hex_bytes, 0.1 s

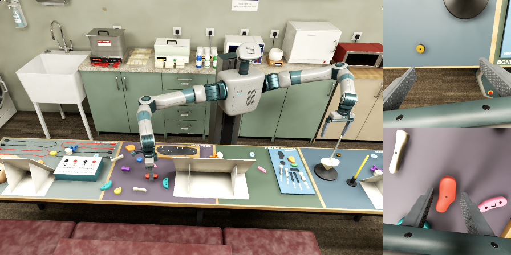R -220 1157 1036, 0 100 0, -12 0 99, 55. L 908 1011 1254, 0 100 0, -99 0 -10, 128. Base. Camera 1178, 1 61 79, 100 -2 0

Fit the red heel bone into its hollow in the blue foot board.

8008008007F9803807E28800800800800800800000800800800
